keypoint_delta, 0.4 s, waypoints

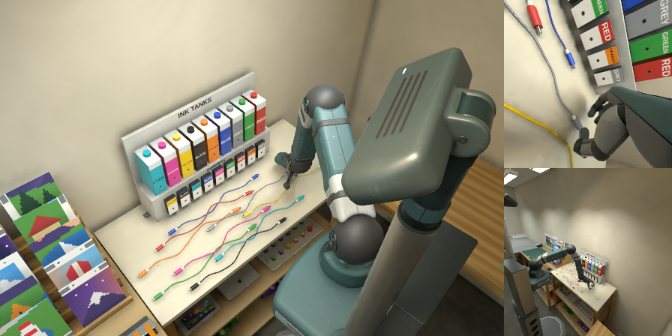R 152 1173 1072, 35 88 32, -66 0 75, 13, tips 17 27 106, 18 67 107, 6 43 75. Base. Camera 1197, 0 74 68, 100 -1 0

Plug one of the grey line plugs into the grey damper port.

R499528501500499500500499500t500500500i499500501m500500500 B500500500
